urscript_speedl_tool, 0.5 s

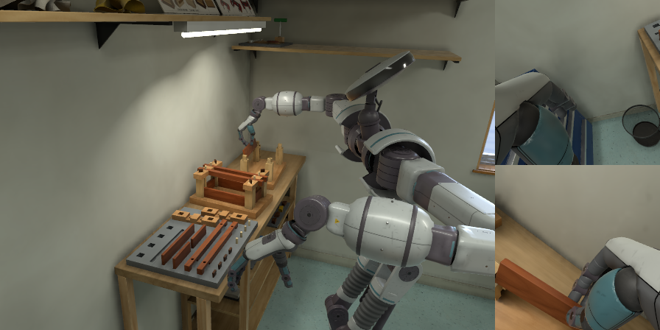R 26 717 2174, 24 97 -6, -94 25 24, 6, tips 22 45 153, 30 72 154, 6 72 155. L 52 654 810, 0 100 0, 100 0 2, 119, tips 22 14 152, 30 -130 154, 6 -130 154. Base. Camera 920, 1 37 93, 100 -2 0

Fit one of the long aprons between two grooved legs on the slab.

speedl(in_tool([-0.001, -0.029, 0.021, -0.54, -0.03, 0.01]), a=5) # right
rq_move(255) # right
set_thumb([0.000, -0.008, 0.002]) # right
set_index([0.000, 0.006, 0.003]) # right
set_middle([0.000, 0.002, 0.000]) # right
speedl(in_tool([0.000, 0.000, 0.000, 0.00, 0.00, 0.00]), a=5) # left
rq_move(0) # left
set_thumb([0.000, 0.000, 0.000]) # left
set_index([0.000, 0.000, 0.000]) # left
set_middle([0.000, 0.000, 0.000]) # left
set_base([0.000, 0.000, 0.000])
